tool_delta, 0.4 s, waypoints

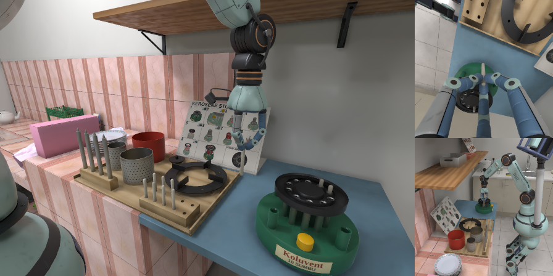R 96 174 474, 0 100 1, 63 0 78, 4, tips 0 -10 146, 8 4 146, -9 5 146. Base. Camera 406, 0 32 95, 100 -1 0

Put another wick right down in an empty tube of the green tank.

R365583467500499490496t500508497i490495494m510495494 B500500500
